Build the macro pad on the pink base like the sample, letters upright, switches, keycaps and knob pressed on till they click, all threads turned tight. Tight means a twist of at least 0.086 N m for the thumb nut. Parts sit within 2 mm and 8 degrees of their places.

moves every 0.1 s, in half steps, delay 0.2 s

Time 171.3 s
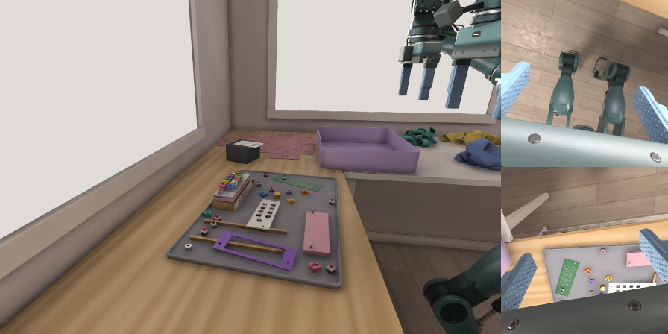C520 R608518438499600500490500400110e651475499 L592519366501600501510499600110e616475295

hold
B503500500
B511500500
B522499499
B533498498
B543498498
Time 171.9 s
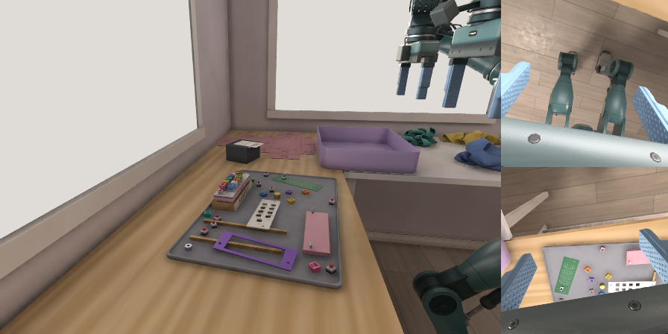C520 R605518439499600500490500400110e649475499 L590519366500600501510499600110e614475295

B551498498
B557498498
B561498498
B564498498
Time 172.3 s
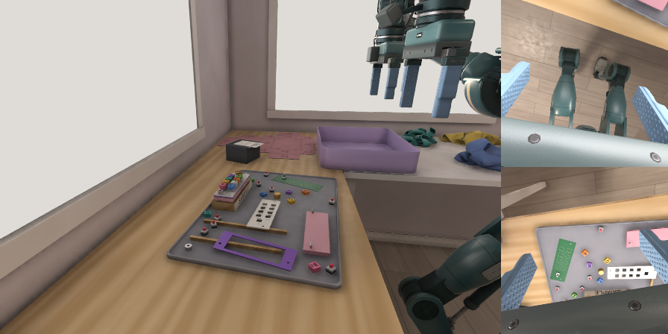C520 R585518442499600500489500401110e632475502 L569519369500600501510499599110e595475298

B565497497
B564497497
B560498498
B555498498
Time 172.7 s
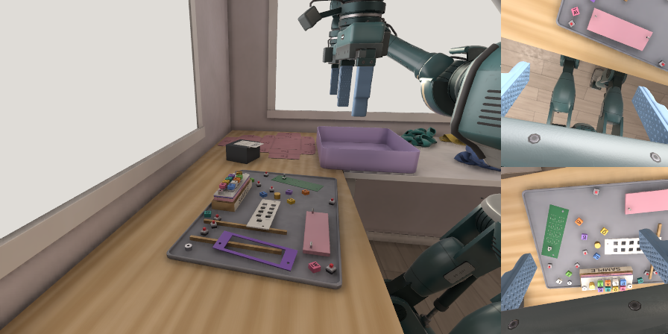C520 R557518447499600500489500401110e605475507 L540519374501600501511499599110e567475303

B548498498
B541498498
B532499499
B521500499
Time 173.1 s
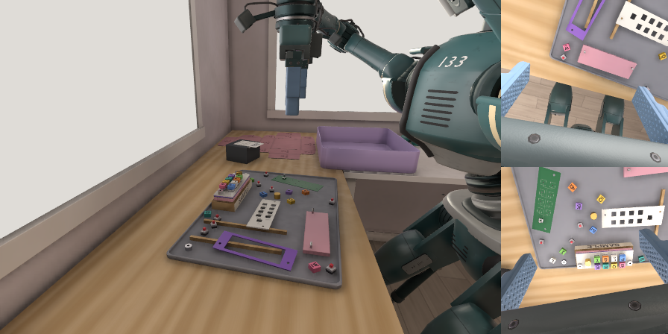C520 R534518451500600500488500401110e581475511 L517519379501600501512499599110e541475307

B510500500
hold
hold
hold
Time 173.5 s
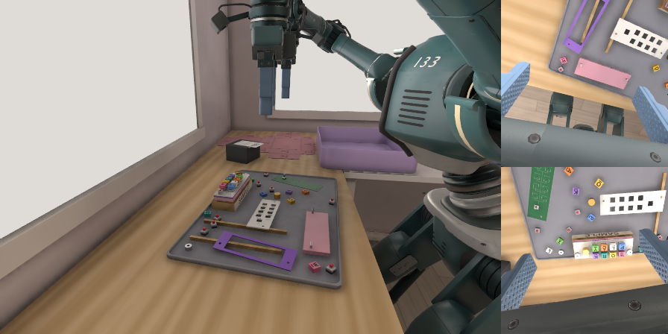C520 R526518452500600500488500401110e571475512 L509519380501600501512499599110e531475309

hold
R501504502500500500460 L495502498500500500460
R502520510500504500460 L474512488500500500460
R504542522500510500460 L448526475500500500460
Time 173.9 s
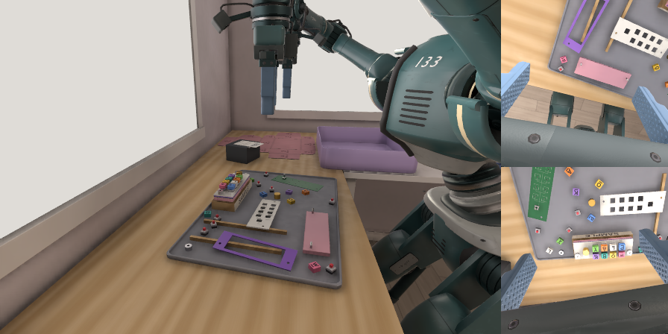C520 R526518452499600500488500401110e571475512 L509519380501600501512499599110e531475309

R504562533500514500460 L420538463500500500460
R506574540500516500460 L402544453500500500460
R507580542500518500460e528538530 L394546450500500500460e487530500
R506582545500518500460 L396548449500500500460e486526507
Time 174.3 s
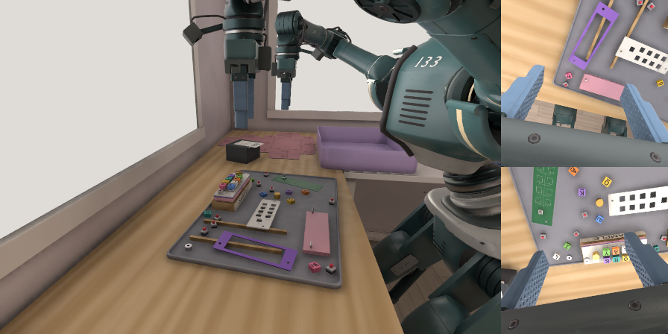C520 R527529458499600500480500402077e573480516 L496526374501600501512499599078e529480307

R506578545500518500460 L414548457498500501462
R508580544500518500468 L435544469
R509580546500518500500 L464526483
R508580544500518500500
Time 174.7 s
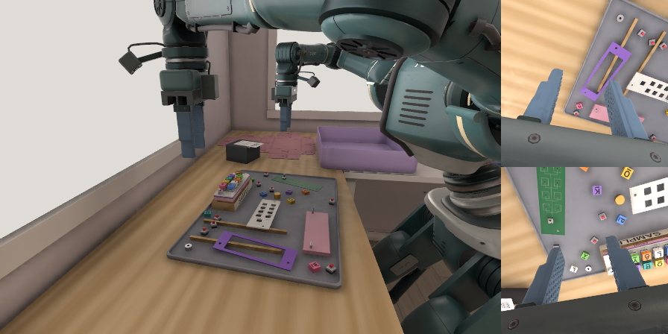C520 R528547468499600500466500406041e579489522 L475536363502600500512500599042e526487308

R508580544500518500500
R508580544500520500500
R506578545500518500500e522524509
R505580543502518499500
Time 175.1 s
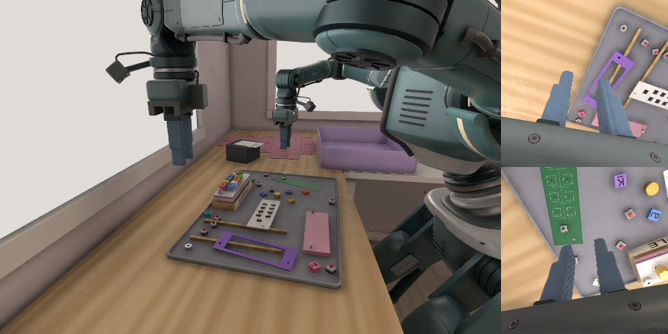C520 R530565478500600500453500412022e586499527 L472538362501600500512500599026e525489309

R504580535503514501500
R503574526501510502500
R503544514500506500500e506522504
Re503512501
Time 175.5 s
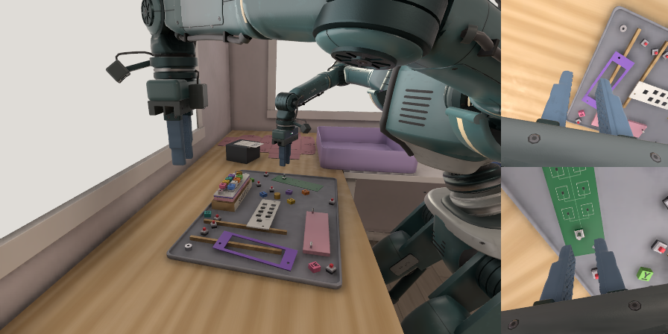C520 R531583487500600500443500418022e589504528 L472538362501600500512500599026e525488309

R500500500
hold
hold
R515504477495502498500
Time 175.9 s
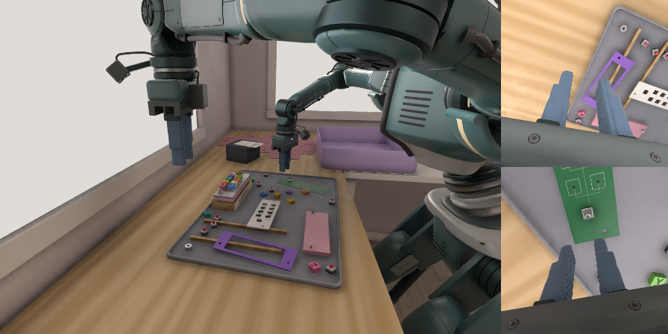C520 R531587488500600500441500419022e589507528 L472538362501600500512500599026e525489309

R527510458492502495500
R519520470
R507530489
R501530497
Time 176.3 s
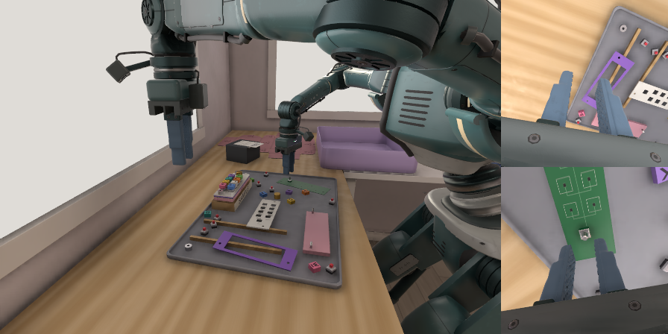C520 R534588482502600497441499420022e589507528 L472538362501600500512500599026e525489309

R502526499
R502516499
R500508500500500500478
R500504500
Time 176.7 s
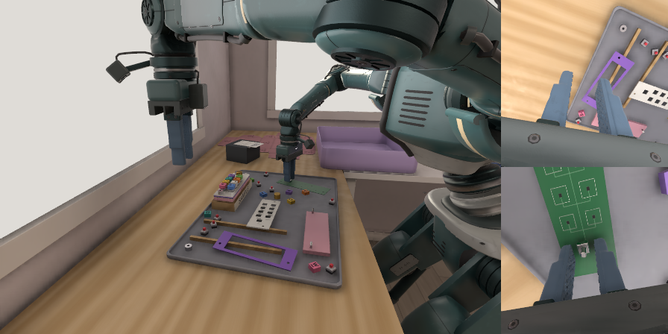C520 R535595482502600497441499420022e587509528 L472538362501600500512500599026e525489309

hold
hold
R500496500
R500484500
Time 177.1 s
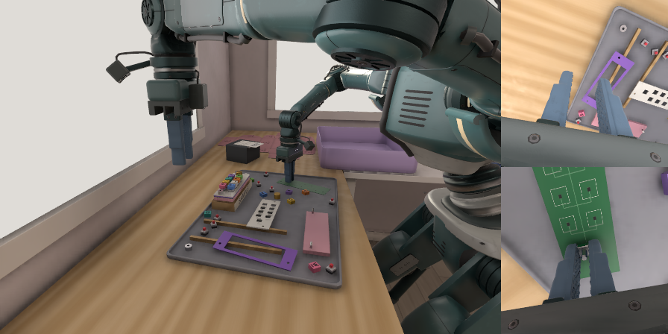C520 R535595482502600497441499420011e586509528 L472538362501600500512500599026e525489309

R500470496500502500500
R508470476500510500500
R514478452500520500500
R521486424500532500500e458492486
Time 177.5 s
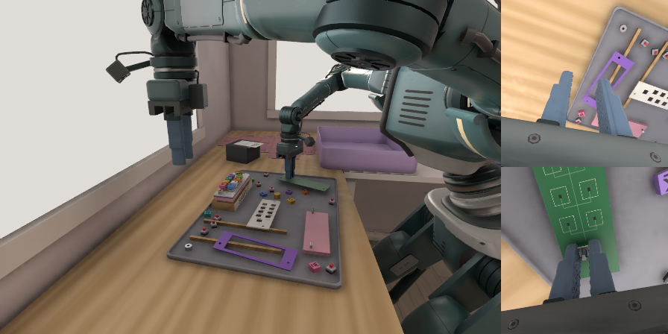C520 R535591481502600497439499421011e587509528 L472538362501600500512500599026e525489309

R528492404500540500500e439492478
R532494396500542500500e428498471
R532494396500544500500e417502460
R531494399500546500500e411502450
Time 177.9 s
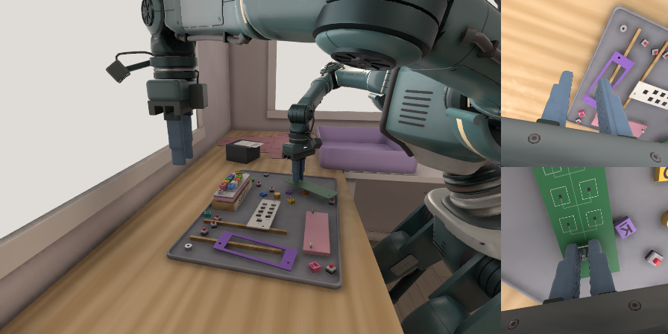C520 R540588463501600497421499438011e579507525 L472538362501600500512500599026e525489309

R531492399500544500500
R533492398499544498500
R531494399499544498500
R531494399502544499500
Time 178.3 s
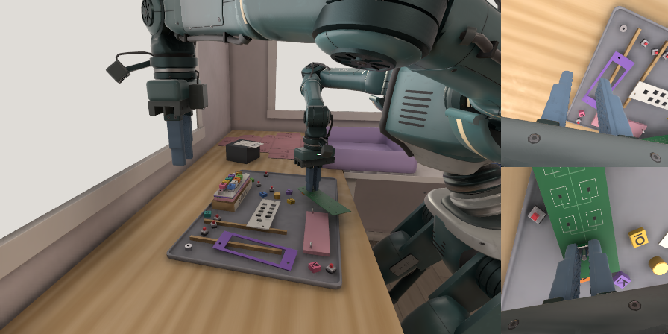C520 R548587440500600498406499467011e560508514 L472538362501600500512500599026e525489309

R530494397502546499500
R530496397500546500500
R530498402500542500500e449526385
R525500423500534500500e466518408
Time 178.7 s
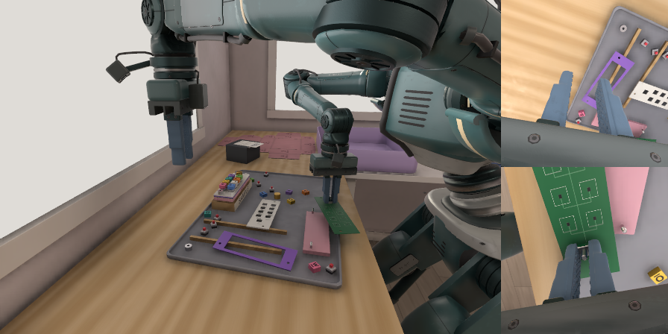C520 R555586417500600499400500501011e540513493 L472538362501600500512500599026e525489309

R517502447499524498500e483512436
R508500469499514498500e492510467
R503500486500506500500
hold
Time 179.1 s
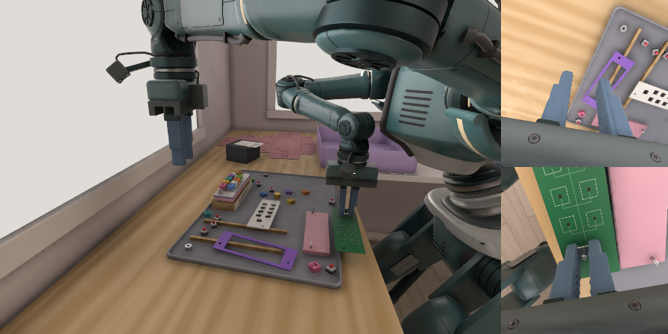C520 R559586402500600499403500523011e532518472 L472538362501600500512500599026e525489309

R500500500
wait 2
R485498512498500501500
R468496523
R452496533496498500500
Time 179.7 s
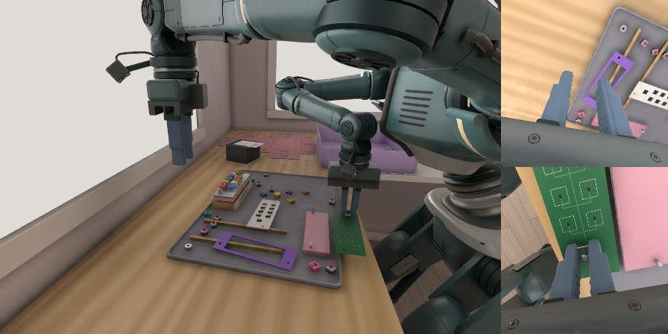C520 R560586401500600499403500525011e532519470 L472538362501600500512500599026e525489309

R443500541494498500500
R449504536
R463508527498500501500
R480512514
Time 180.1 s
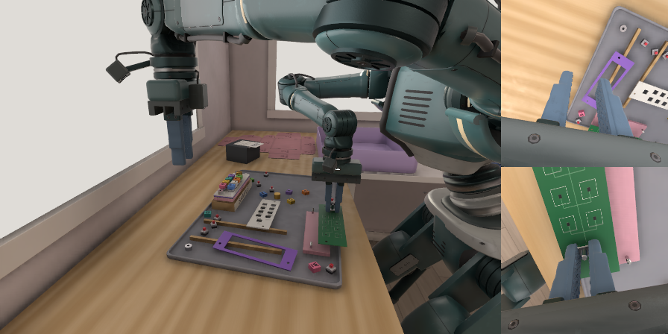C520 R550585407500600496403501524011e535517482 L472538362501600500512500599026e525489309

R493512505
hold
R501502497
hold
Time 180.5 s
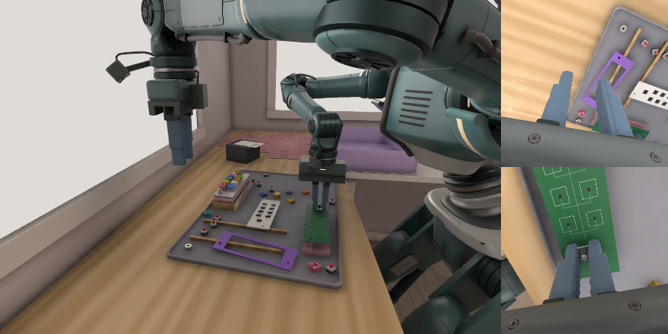C520 R545587411500600495403501524011e538517487 L472538362501600500512500599026e525489309

R500500500
R500500500498500501500
hold
hold
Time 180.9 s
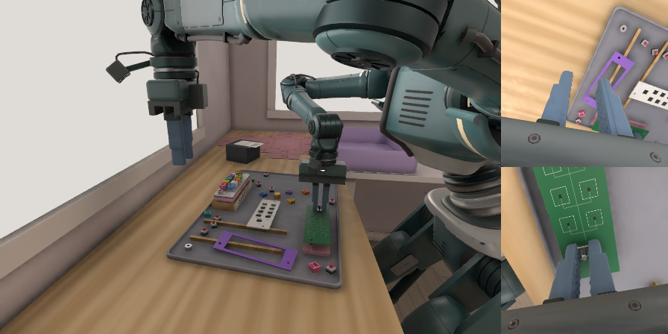C520 R545588411500600495403501524011e538517487 L472538362501600500512500599026e525489309

R500506500
R500512500
hold
hold
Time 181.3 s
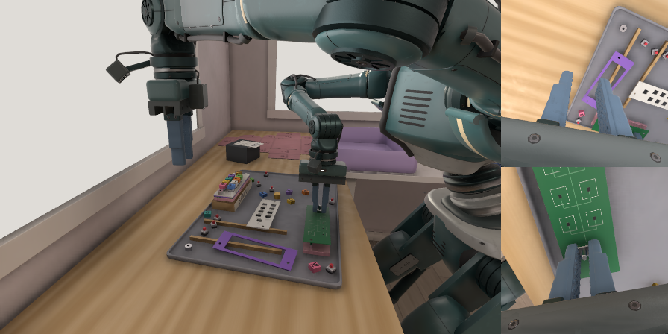C520 R545588411499600495403501524011e538518487 L472538362501600500512500599026e525489309

hold
R500502500
R498504501
R500508500
R500512500498500501500
